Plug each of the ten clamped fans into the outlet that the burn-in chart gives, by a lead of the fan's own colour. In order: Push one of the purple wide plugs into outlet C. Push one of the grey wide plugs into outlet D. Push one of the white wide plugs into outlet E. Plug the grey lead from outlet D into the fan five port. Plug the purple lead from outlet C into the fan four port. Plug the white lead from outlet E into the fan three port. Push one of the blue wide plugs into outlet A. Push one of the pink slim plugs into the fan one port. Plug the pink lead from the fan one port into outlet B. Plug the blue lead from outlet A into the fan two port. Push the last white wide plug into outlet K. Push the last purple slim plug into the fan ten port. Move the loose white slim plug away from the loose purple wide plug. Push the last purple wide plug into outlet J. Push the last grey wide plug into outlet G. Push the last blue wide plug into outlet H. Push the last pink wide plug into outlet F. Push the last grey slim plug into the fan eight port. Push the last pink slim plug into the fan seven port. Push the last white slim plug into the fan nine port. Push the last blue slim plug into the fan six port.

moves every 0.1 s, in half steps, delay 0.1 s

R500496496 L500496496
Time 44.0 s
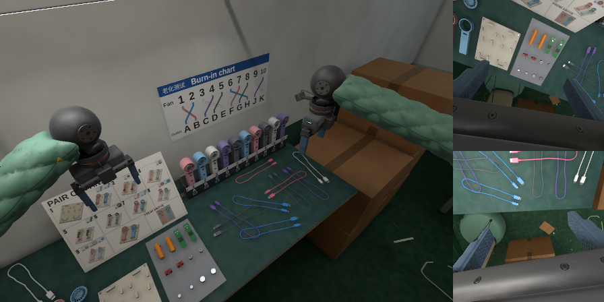C542 R563623392500600500571500570110e657594310 L419616341500600500571500570110e362592231

R500500496 L500500496
R501512497e497506512 L501512497e507514510
R501526497e497524512 L501528497e507532510
R500540496e497536512 L501540497e507544510
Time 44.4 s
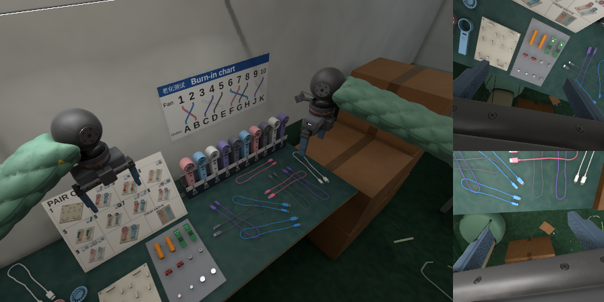C542 R563627392500600500571500570110e657598310 L419620340500600500571500570110e362595231

R499548498e496538511 L499548498e508548507
R499550498e495538509 L498550496e508548507
R500542496e495536509 L500544496e506544508
R499534494e496534511 L500536496e507540510
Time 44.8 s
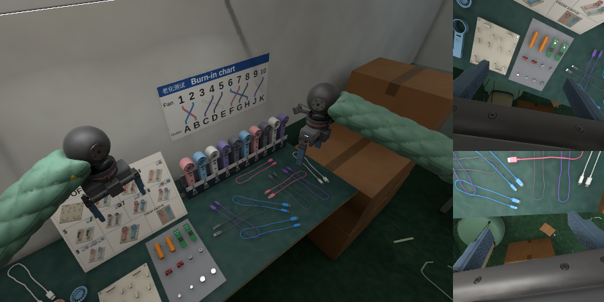C542 R563638392500600500571500570110e657607310 L419631341500600500571500570110e362605231

R500536496e496532511 L500538496e507540510
R501536497e497530512 L500536496e507538510
R501536497e497532512 L501536497e507540510
R500538496e496534511 L501538497e507542510
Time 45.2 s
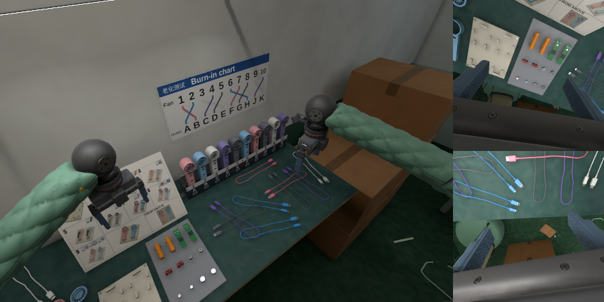C542 R563646392500600500571500570110e657616310 L419640341500600500571500570110e362614231

R500536496e496534511 L501538497e507542510
R501526497e495530513 L500528496e505536511
R501514497e496522515 L500514496e505526511
hold
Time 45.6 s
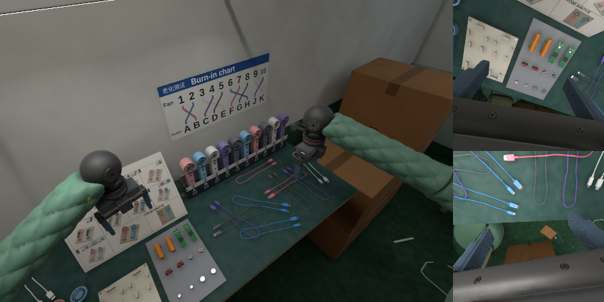C542 R563653392500600500571500570110e657624310 L419646340500600500571500570110e362622231

hold
hold
hold
R498498496
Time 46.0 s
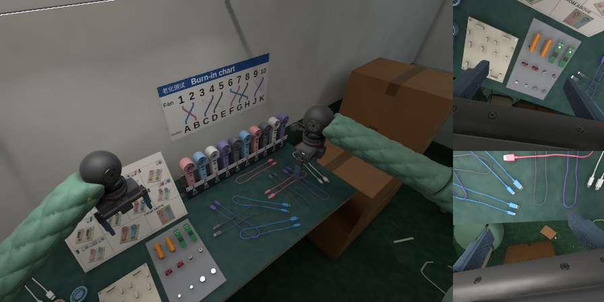C542 R563653392500600500571500570110e657624310 L419646340500600500571500570110e362622231

B500499500
B501496499
L501498497 B502492498
B502488497
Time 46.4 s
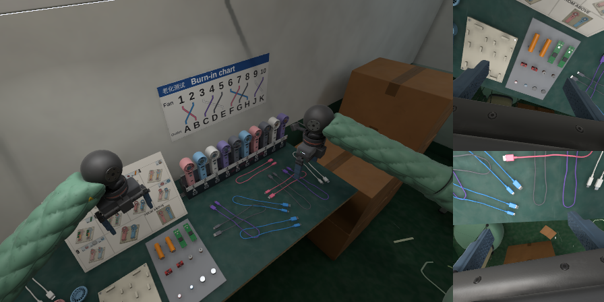C542 R565653393500600500571500570110e658624312 L420646342500600500571500570110e363622234

B503484497
B504480496
B505475495
B506472494
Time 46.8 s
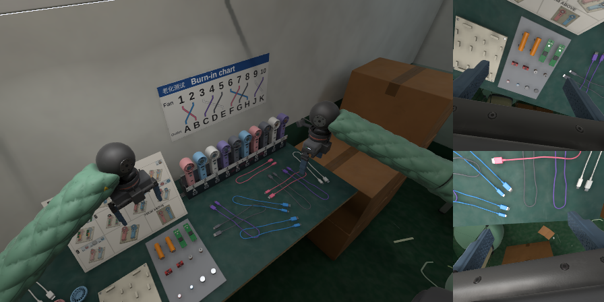C542 R572653399500600500572500569110e665624317 L427646351500600500572500569110e369622243

B507469493
B507465492
B507463492
B508459491
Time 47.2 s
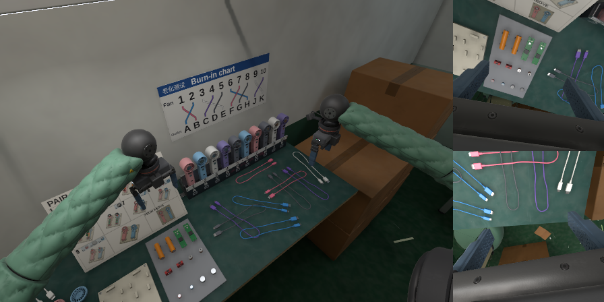C542 R585653411500600500574500568110e676624326 L439646365500600500574500568110e379622258

B508458491
B509455490
R501498497 B509454490
B509454490
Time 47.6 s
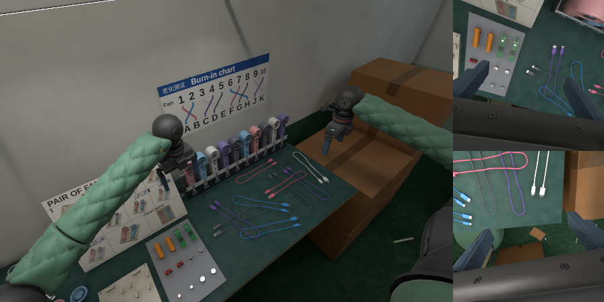C542 R603653425500600500576500566110e691624337 L455646383500600500576500565110e392622278

B510452489
B510453490
B510451490
B509452490
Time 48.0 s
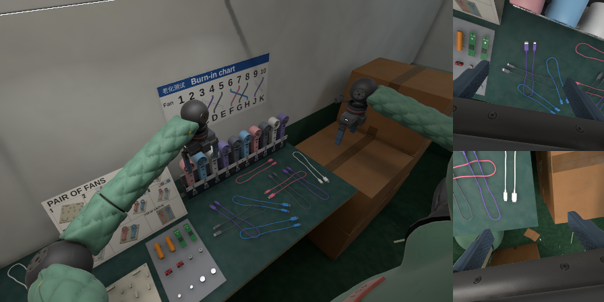C542 R622653439500600500577500563110e707624349 L473646402500600500578500563110e406622299

B509453489
B509456490
B509456490
B508459491
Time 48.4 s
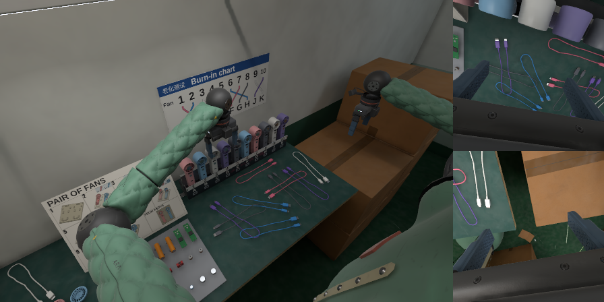C542 R641653453500600500579500561110e723624360 L491646421500600500580500561110e421622319

B507462492
B507463492
B507467493
B506470493
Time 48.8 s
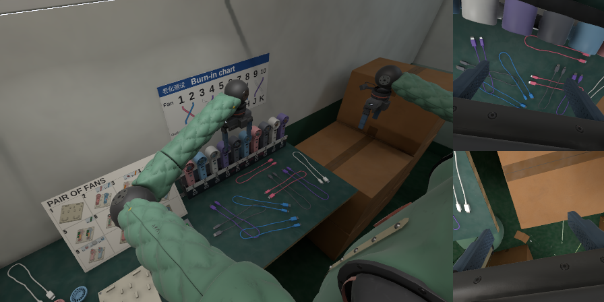C542 R656653463500600500581500559110e736624369 L506646434500600500581500559110e433622335

B505473494
B505477495
B504482496
B503485497
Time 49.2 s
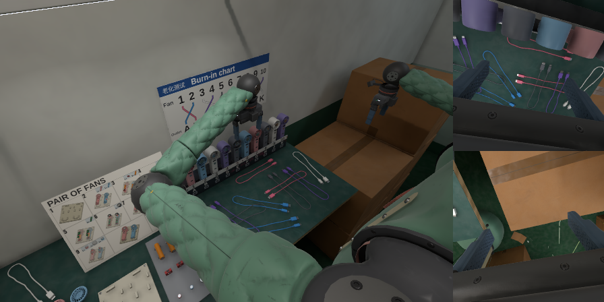C542 R667653470500600500582500558110e745624374 L515646443500600500582500557110e441622345

B502489498
B501494499
hold
hold
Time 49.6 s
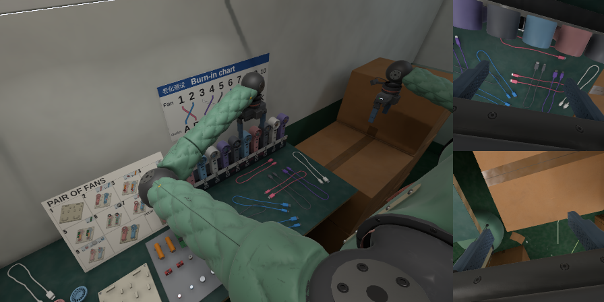C542 R669653472500600500582500557110e748624376 L518646446500600500582500557110e444622347

L484514479503498503493e480480489
L468532459510494507480e450462468
L451550441513490509500e440484441
L441560428513490509485
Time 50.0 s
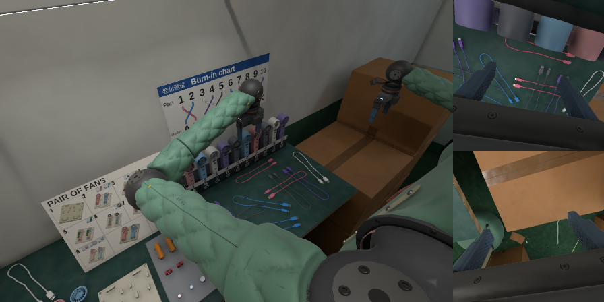C542 R669653471500600500582500557110e748624375 L512653439495600506580500561090e434617339

L438566421514490511500
L436566422517488512487
L435568420515488513500
L436566422515488513487
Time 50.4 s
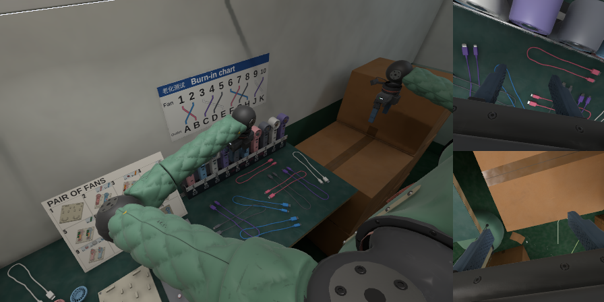C542 R669653471500600500582500557110e748624375 L498668422486598516574500567063e422623319

L435568420515488513500e469532408
L435570420513488514487
L436568422513490514500
L435570420514490516489
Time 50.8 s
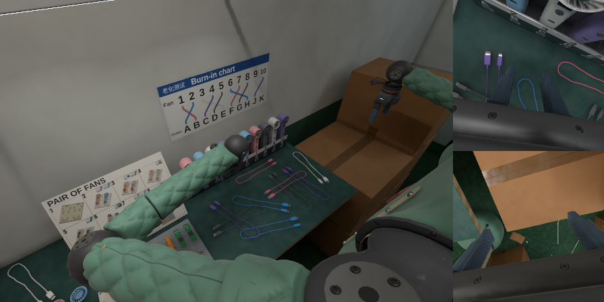C542 R669653471500600500582500557110e748624376 L484683406474594524568500573037e415628297

L439568424513490514500
L446566434510490513500
L464560455507492510500
L483546477
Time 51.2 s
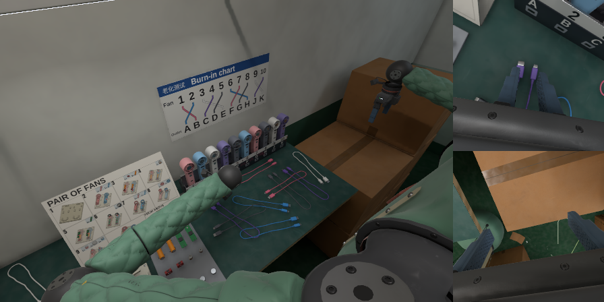C542 R669653471500600500582500557110e748624376 L473697393464589529563500577026e412632281

L494526492
hold
hold
hold
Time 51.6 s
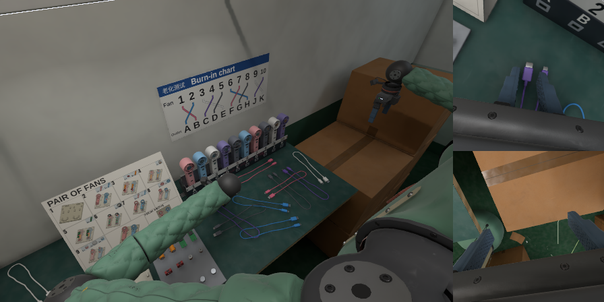C542 R669653472500600500582500557110e748624376 L472701392464588529563500578026e412633280

hold
hold
hold
L501496497
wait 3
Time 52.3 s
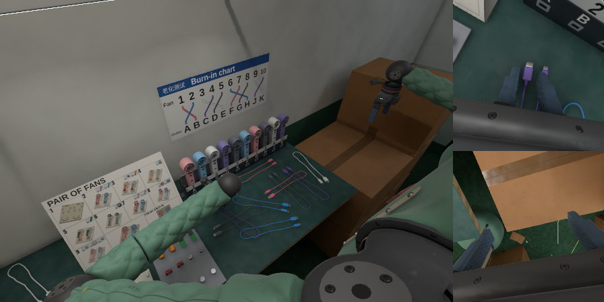C542 R669653471500600500582500557110e748624376 L472701392464588529563500578026e412633280

L499514498502498499500
L499532498
L499538498
L499530498
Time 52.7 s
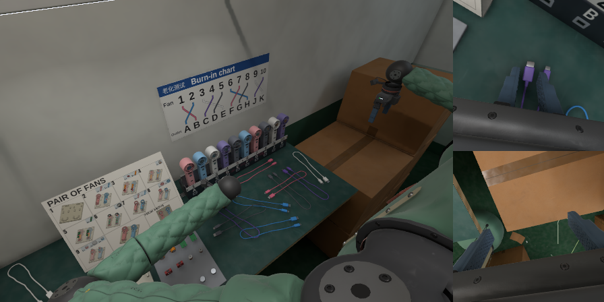C542 R669653471500600500582500557110e748624376 L472707392464588529562500578026e413635280

L499520498
L501508497500498500474
hold
L500498496
